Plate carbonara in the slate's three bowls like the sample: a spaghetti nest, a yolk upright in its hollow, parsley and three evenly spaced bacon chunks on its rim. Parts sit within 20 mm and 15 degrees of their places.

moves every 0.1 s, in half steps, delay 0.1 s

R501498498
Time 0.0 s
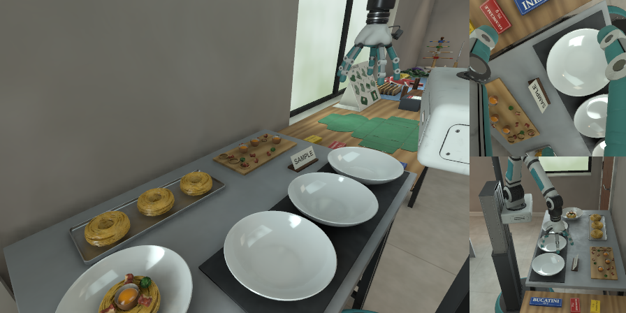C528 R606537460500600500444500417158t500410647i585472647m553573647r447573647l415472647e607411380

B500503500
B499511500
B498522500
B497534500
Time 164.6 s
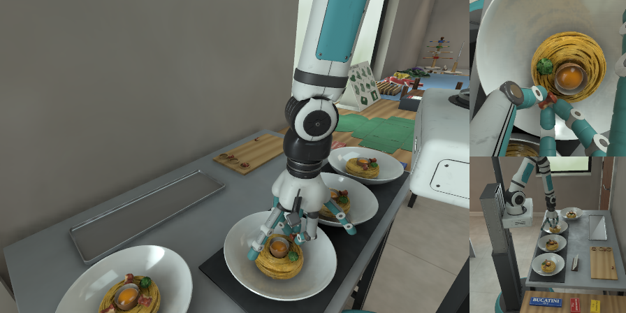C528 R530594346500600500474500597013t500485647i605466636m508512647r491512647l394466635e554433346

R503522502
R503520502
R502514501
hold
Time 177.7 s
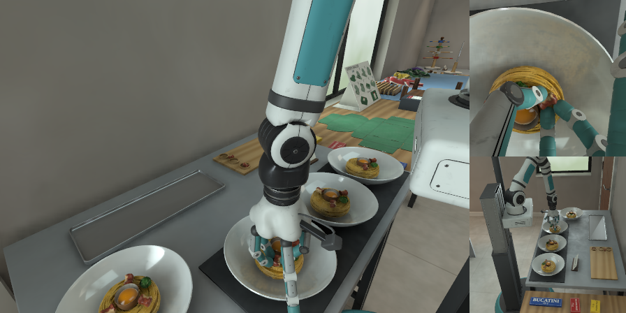C528 R519599335500600500403500522014t500485647i607465634m509513647r491512647l395466635e547439339

Rt500502499i501500499m500499500r500499499
Rt500499500i501500500m500499500r501500500
Rm500501500r500501500
Rt500499500i501500499m501501500r499501500
Rt500499500
Rt500498500m501502500r498501500
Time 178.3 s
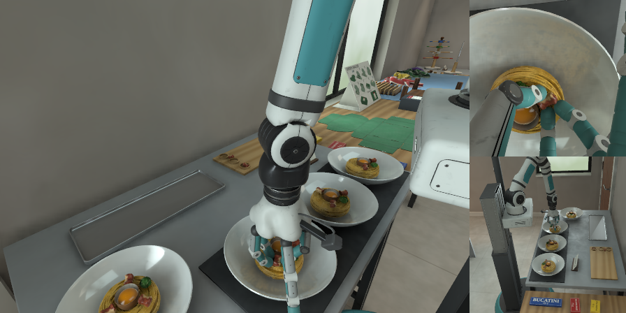C528 R519599335500600500403500522016t500484647i607465634m509514647r491513647l395466635e547439339

Rt500496500m502502500r497503500
Rr498502500
Rt500497500m501501500
Rt500498500
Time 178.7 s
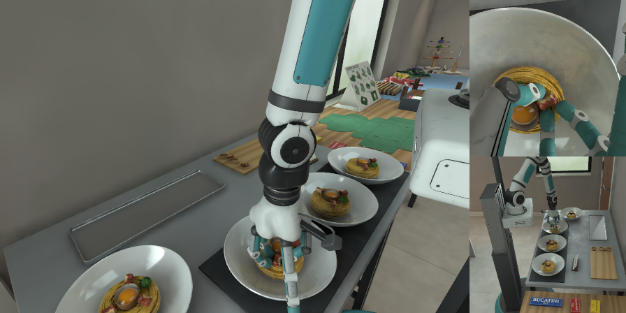C528 R519599335500600500403500522021t500481647i607465634m511515647r489514647l395466635e547439339

R503488499
R503470499t500500501
R502458501t500501500i502499498r500501500l497499498
R502456501t500502500i504499497l495498496
R503466502i504499496l494498495
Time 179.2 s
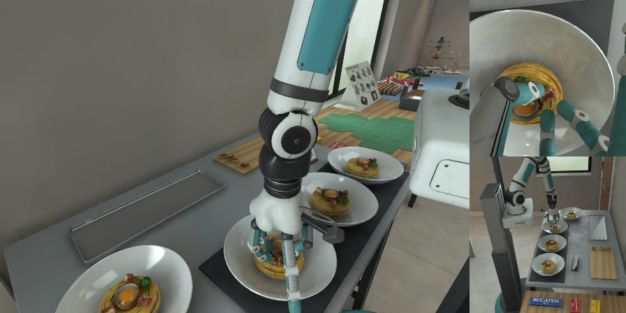C528 R519593335500600500403500522022t500480647i608465633m511515647r489515647l393466634e553434339

Ri503499497l495498496
R502496501i502499498
hold
hold
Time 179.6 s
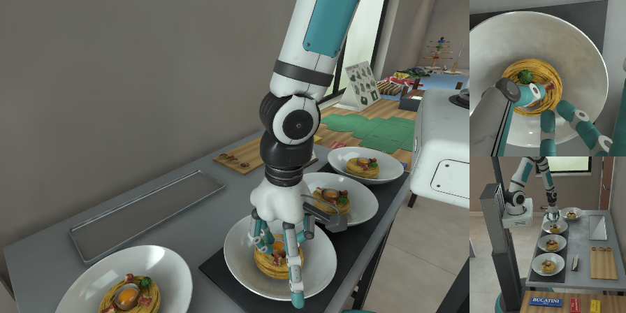C528 R519590335500600500403500522021t500481647i612464630m511515647r489515647l387463629e555432340

R503498499t500496501m502502501r498503501
Rt500479506m512516506r488516506
Rt500457506m527537506r473537506
Rt500444501m536550500r464549500
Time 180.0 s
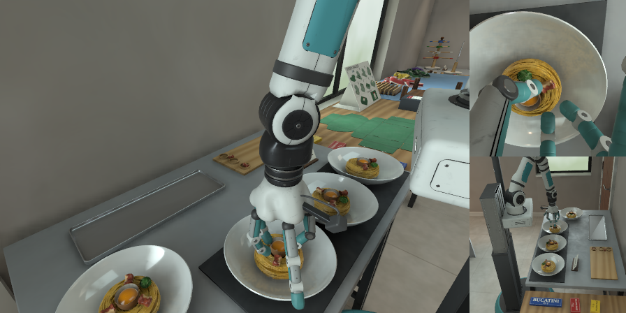C528 R519590334500600500403500522057t500462652i613463629m521529652r479529652l388463630e555432340

Rt500450495m531543495r469543495
Rt500466493m520528493r480528493
hold
hold
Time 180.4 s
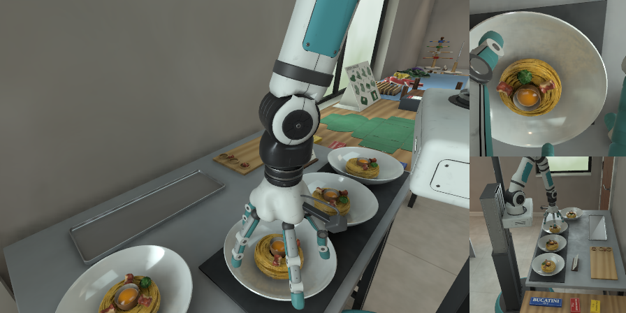C528 R519590334500600500403500522157t500413648i613463629m551570648r449570648l388463630e555432340

hold
R502498511t500510500m499498500r501498500
R499498523t500514500m497495500r503495500
R499498538499498502500m495492500r505492500
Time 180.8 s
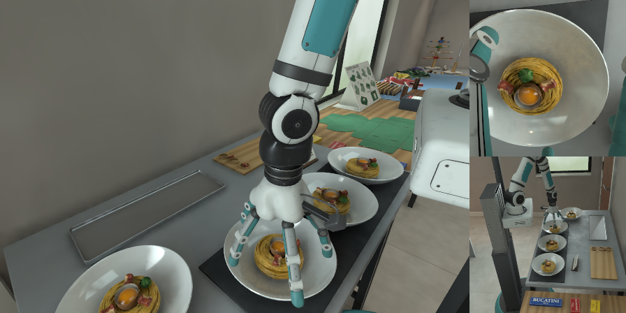C528 R519590337500600500403500522155t500418647i613463629m551570647r449570647l388463630e555432341

R498498547500494500500t500508499m494492499r506492499
R497498558500490500500t500506500m494492499r506492499
R495500564500486500500t500505500m494492499r506492499
R497500565500482500500t500504500m494492500r506492500
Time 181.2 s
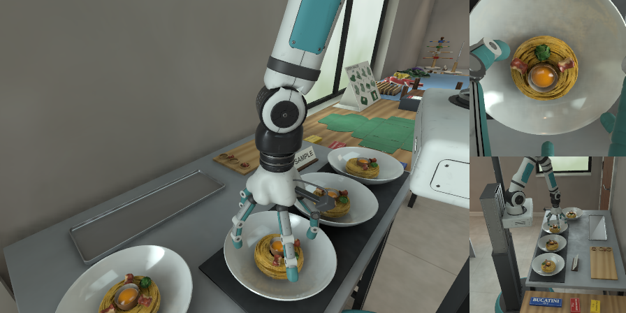C528 R518590346500600500401500517134t500426647i613463629m545561647r455561647l388463630e555432346

R495498564502480501500t500505500m494491500r506491500
R497498565502480501500t500506500m493491500r507491500
R497498565500480500500t500507500m493490500r507491500
R497498565500480500500t500507500m493490500r507491500
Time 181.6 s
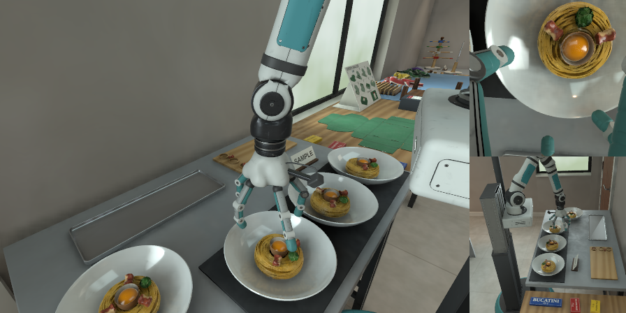C528 R516590360500600500400500502113t500433647i613463629m537551646r463551647l388463630e554433354

R497498565502480501500t500507500m493490500r507490500
R497500565502478501500t500507500m493490500r507490500
R496498567503478499500t500508500m493490498r507490499
R496498567501478498500t500508500m493490494r507490495
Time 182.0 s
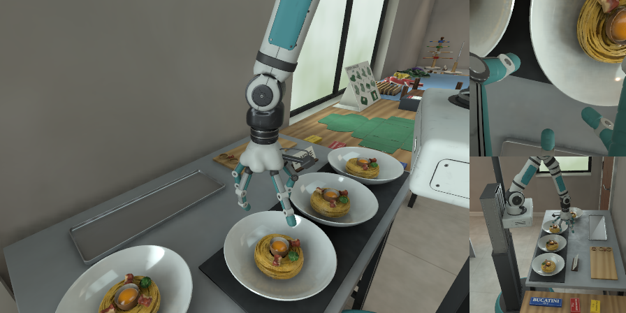C528 R515590376500600500401500485086t500443647i613463629m528538646r472539647l388463630e554434364

R495498569500478500500t500509500m493491491r507490491
R496500570500478500500t500510500m494492489r506491489
R497498573502478501500t500511496m494492491r506492490
R495498572502478501500t500512492m494492494r506492494
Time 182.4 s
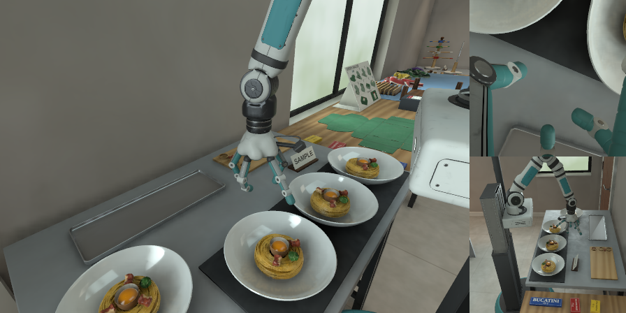C528 R513590389500600499404500470062t500452647i613463629m521528636r479528637l388463630e555436370

R497498573502478501500t500511490m493491498r506491497
R496498574500476500500t500510489m496495499r504495499
R495498576500476500500t500510493m497496500r503496500
R495500576503476499500t500510496m498498500r502498500
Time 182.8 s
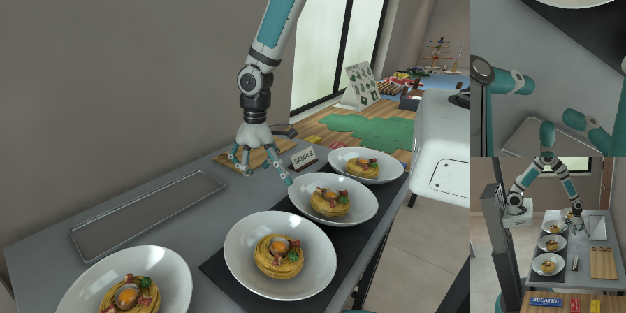C528 R512590407500600499412499452038t500468634i613463629m514520633r486520633l388463630e556439380

R495498576502476501500t500508499
R495498576500476500500t500506500
R496498577500476500500t500494501i499500501m500499499r501499499
R495500576502476501500t500497499i498501502m500499499l501500501
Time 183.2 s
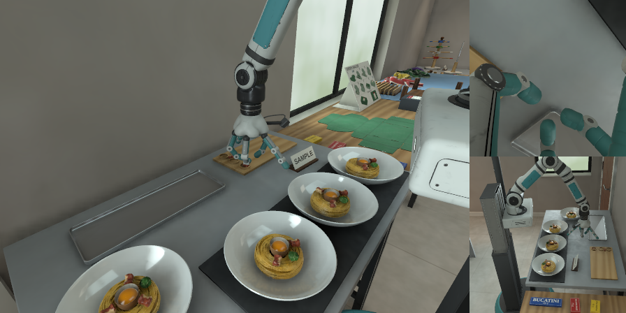C528 R510590421500600499421500439030t500476633i613463629m513518633r487518633l388463630e556443386

R495500576502476501500t500502499i500501500m500499500l500500499
R496504574502480501500i499501501l501500500
R496506570502484501500i498500501l501500501
R497510558500488500500i498500502
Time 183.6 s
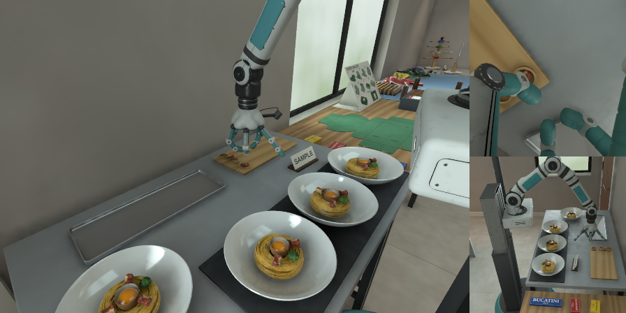C528 R509591439499600500432499426028t500477632i611464631m513517633r487518632l391464633e556449395

R498512547i498500502
R499514531503498499500t500501501i503499498r500500501l496499497
R499514516
R501510506
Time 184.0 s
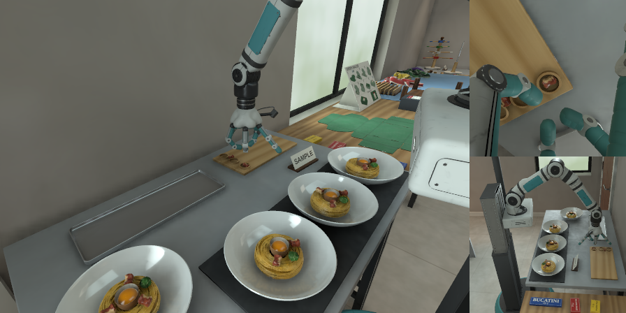C528 R508594446500600500435500424028t500478633i611464631m513517633r487518632l389464631e556454399

hold
hold
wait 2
R501498498
R499498497
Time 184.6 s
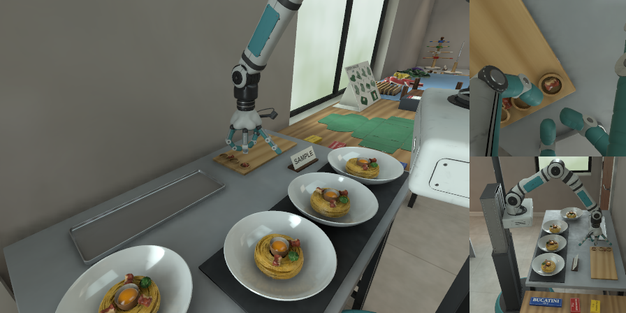C528 R508595446500600501435500424028t500478633i611464631m513517633r487518633l389464631e555455399

hold
hold
hold
R502516497
R502534494
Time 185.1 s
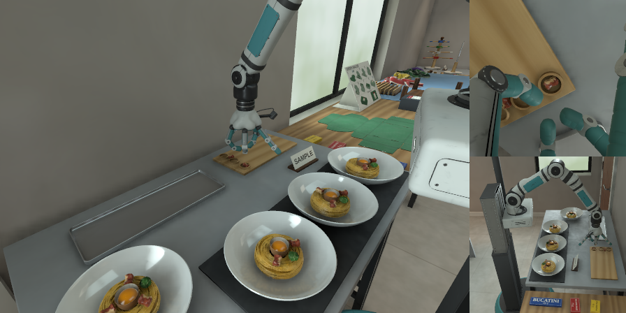C528 R508595446500600501435500424028t500478633i611464631m513517633r487518633l389464631e555455399

R501548491
R503550492
R503542495
R501528498
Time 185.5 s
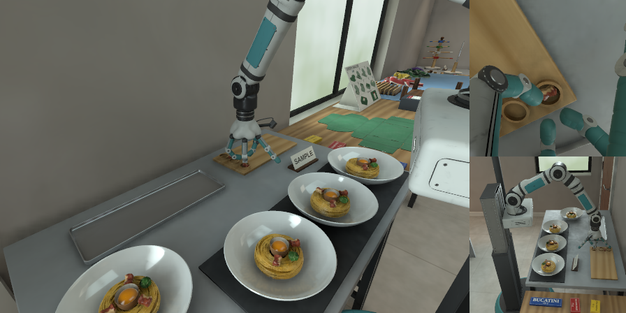C528 R508604445500600500435500424028t500478633i611464631m513517633r487518633l389464631e552460401

R500516500
R503510499
R503504499
hold
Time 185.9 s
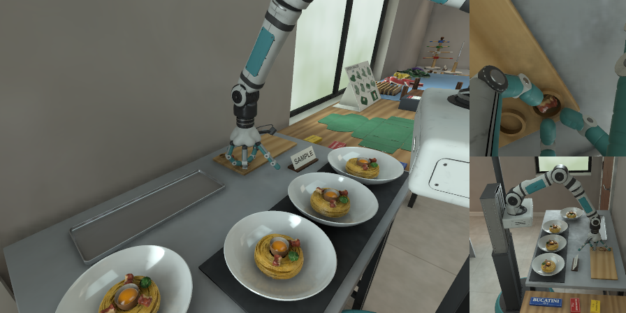C528 R508609445500600501435500424028t500478633i611464631m513517633r487518633l389464631e551464402

hold
Rt500502500m499499500r501498500
Rt500505500m497496500r503496500
Rt500505500r503496500
Rt500505500m497496500r503496500
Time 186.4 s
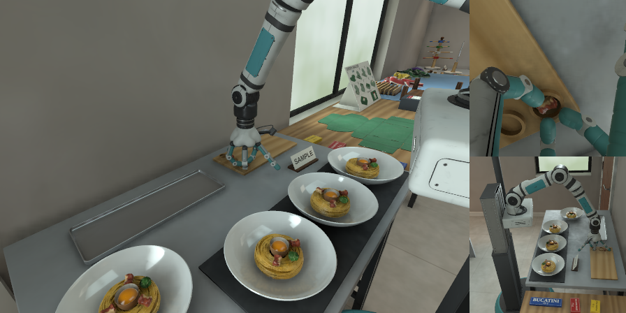C528 R508609445500600501435500424021t500482633i611464631m511515633r489515633l389464631e551464402

Rt500505500m497496500r503495500
Rt500505500m497496500r503495500
Rt500505500m497496500r503495500
Rt500501499m499499499r501499499
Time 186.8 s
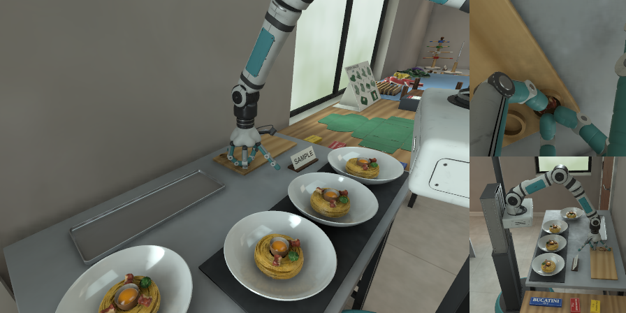C528 R507609445500600501435500424013t500486634i611464631m509512634r492511634l389464631e551464402

Rt500502498i501500499r501499498l500500499
R503498499i500501500
R503492499l501500500
R503488499t500501499
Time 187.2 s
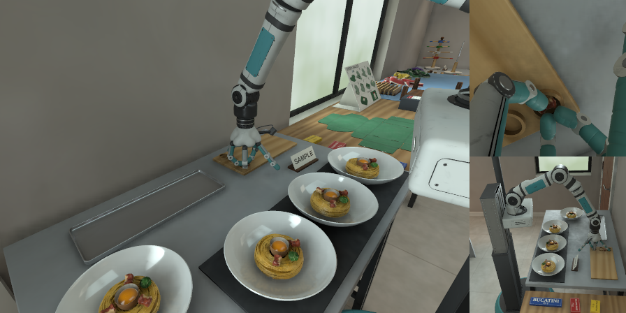C528 R508609445500600501435500424013t500486633i609465633m509512633r492512633l392465634e551464402

R503486499
R503484499i502499498l497499497
R501482498
hold
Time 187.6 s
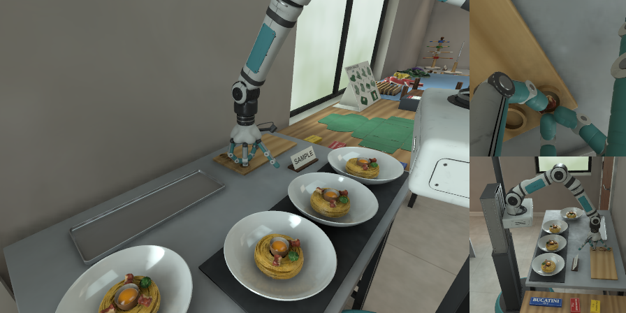C528 R508606444500600501435500424013t500486633i608465634m509512633r492512633l394465635e552461401

hold
R502498501
R502498501
hold
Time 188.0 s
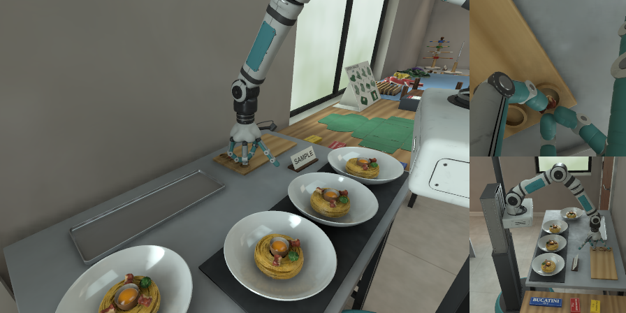C528 R508605445500600501435500424013t500486633i608465634m509512633r492512633l394465635e552461401

hold
R503474499
R506452499499502502500
R521438497499510502500
R542442495498522499500
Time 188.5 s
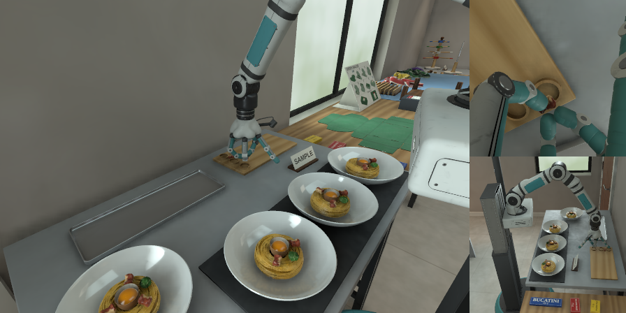C528 R508599444499600500434500425013t500486633i608465634m509512633r492512633l394465635e555455399

R558456496498544499500
R567474494500562500500
R568486495500570500500
R567490494500572500500
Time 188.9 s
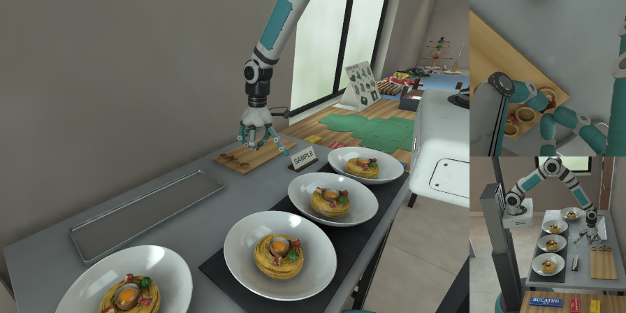C528 R520591443499600500412499453013t500486633i608465634m509512633r492512633l394465635e563446398

R567494494498572499500
R567496494498572499500
R568498493500574500500
R568498493500574500500
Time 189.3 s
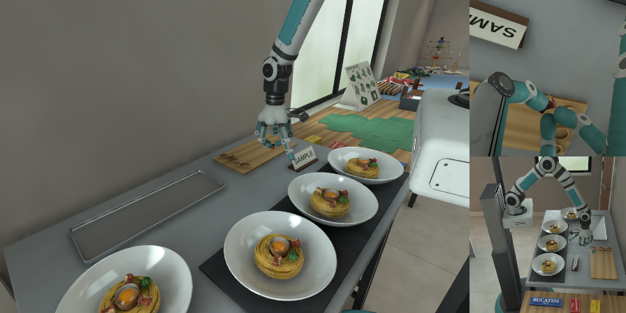C528 R534590442499600500400499505013t500486633i608465634m509512633r492512633l394465635e570442398

R569500494498574499500
R569500494498576499500
R570500492500576500500
R569498494501576498500
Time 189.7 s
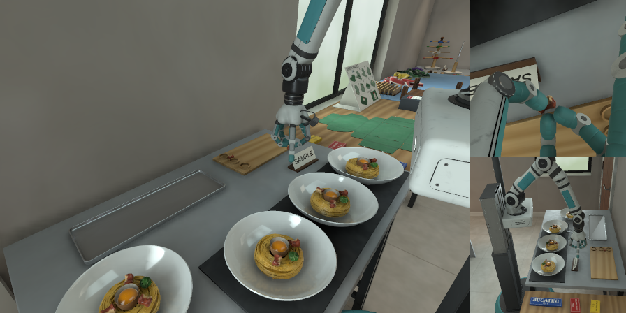C528 R549590441499600500418500557013t500486633i608465634m509512633r492512633l394465635e576438399

R572498493501578498500
R572498493500578500500
R572498493500580500500
R572500493500580500500
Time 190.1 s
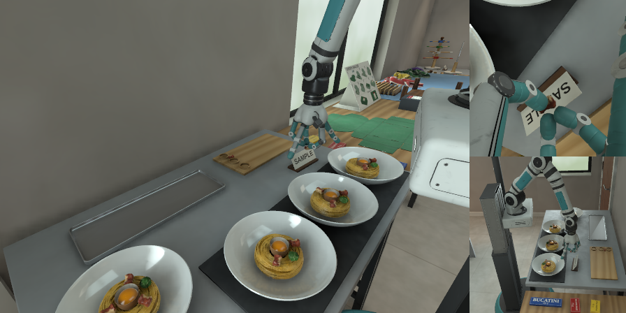C528 R563590440499600500462500592013t500486633i608465634m509512633r492512633l394465635e584436399

R573500491500580500500
R575500493498582499500
R575500493498582499500
R575500493500582500500
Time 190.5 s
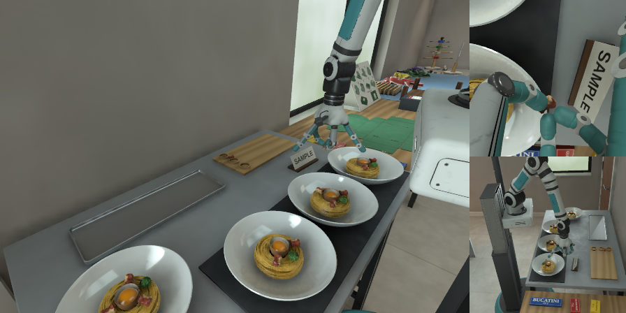C528 R579591438500600500521500598013t500486633i608465634m509512633r492512633l394465635e592434400

R580504492500574500500
R580508492501564498500
R566512491501540498500
R544514496500516500500
